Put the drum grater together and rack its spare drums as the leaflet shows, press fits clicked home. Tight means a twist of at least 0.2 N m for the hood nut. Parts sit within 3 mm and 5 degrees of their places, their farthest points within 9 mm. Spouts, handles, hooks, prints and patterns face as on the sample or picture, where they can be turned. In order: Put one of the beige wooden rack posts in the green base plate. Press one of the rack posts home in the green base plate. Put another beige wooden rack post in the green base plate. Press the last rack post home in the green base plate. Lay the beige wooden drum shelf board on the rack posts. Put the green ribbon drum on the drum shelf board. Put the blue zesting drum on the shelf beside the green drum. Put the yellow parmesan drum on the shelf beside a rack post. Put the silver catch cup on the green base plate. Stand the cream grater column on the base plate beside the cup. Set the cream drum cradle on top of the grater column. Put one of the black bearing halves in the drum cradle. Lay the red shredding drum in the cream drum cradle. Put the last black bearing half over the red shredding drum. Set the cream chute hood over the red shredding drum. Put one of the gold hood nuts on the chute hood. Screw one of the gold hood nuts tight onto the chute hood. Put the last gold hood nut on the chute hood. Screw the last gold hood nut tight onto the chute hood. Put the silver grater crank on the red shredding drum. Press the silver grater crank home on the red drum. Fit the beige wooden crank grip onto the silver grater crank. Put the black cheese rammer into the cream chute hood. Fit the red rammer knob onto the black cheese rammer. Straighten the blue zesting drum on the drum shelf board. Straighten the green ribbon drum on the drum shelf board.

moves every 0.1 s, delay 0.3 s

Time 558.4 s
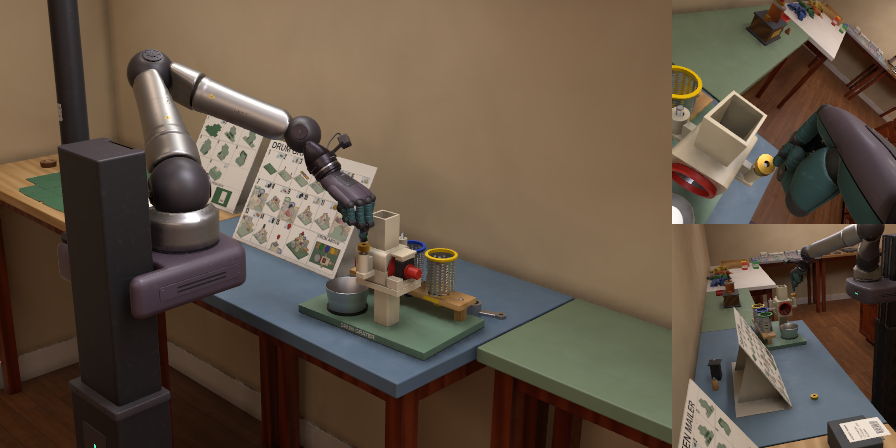C519 R512666693515599500580488442000t521544580i517548625m506544574r490541566l478539560e401588728

R492510491498489485500
R494511493499491488500
R496510495499494492500
R498509497
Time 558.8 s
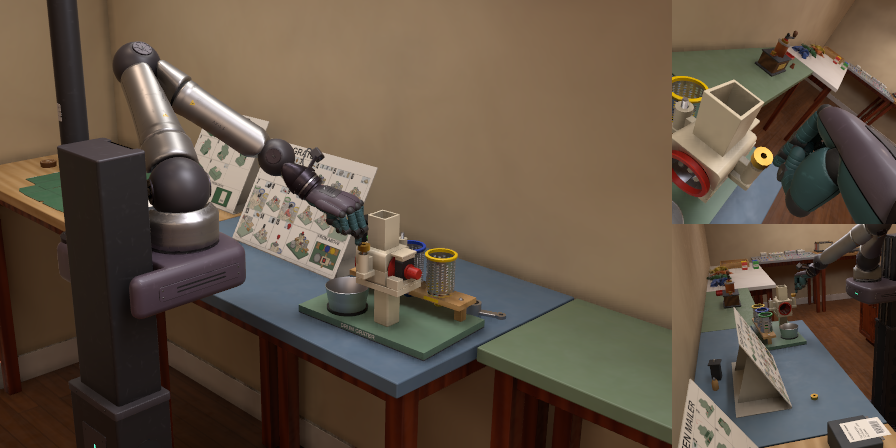C519 R510669691534594501584471454000t521544580i517548625m506544574r490541566l478539560e398581722

R499506498
R499503499
hold
hold
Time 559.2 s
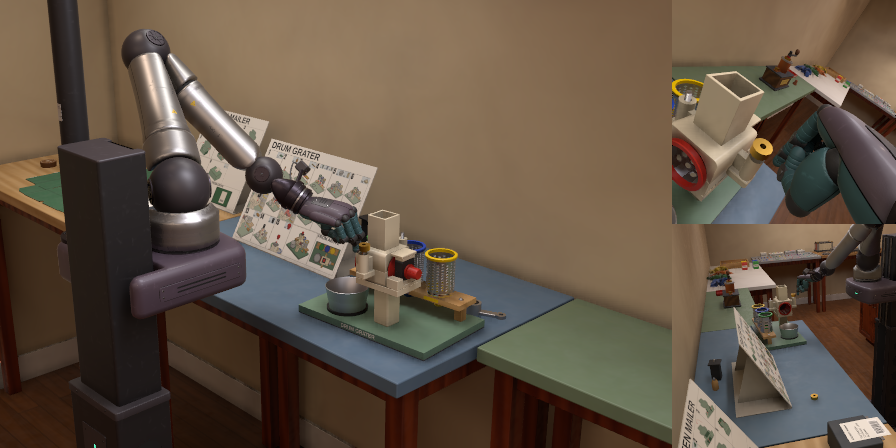C519 R509672690540592502584464459000t521544580i517548625m506544574r490541566l478539560e403577721

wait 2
R501500500
R502500502501500499500
R503500504
R503500505
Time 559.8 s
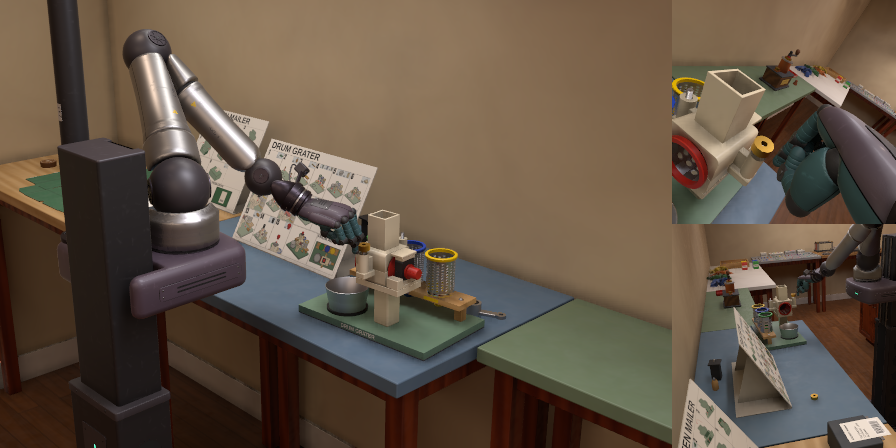C519 R509672690540592502584464459000t521544580i517548625m506544574r490541566l478539560e403577721

R502500505
R501500506i500499500
R500500507
R501500508
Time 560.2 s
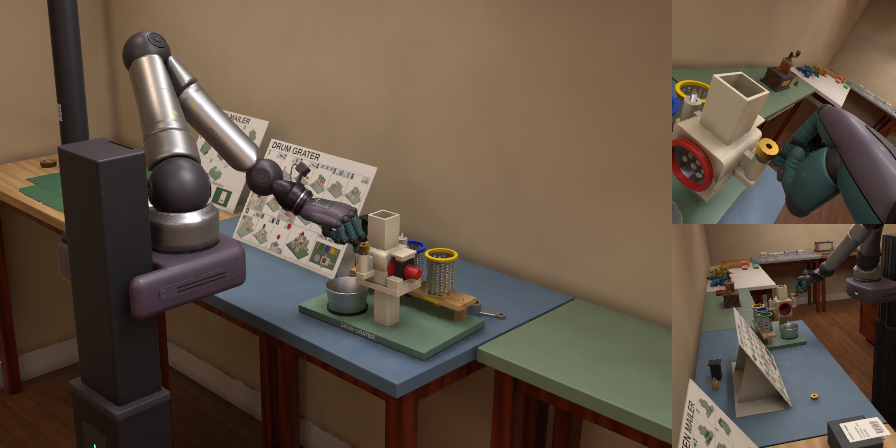C519 R510672692541591503583464458000t521544580i517548625m506544574r490541566l478539560e402579722

R502500509
R504500509i500502501
R505500509
R505500507
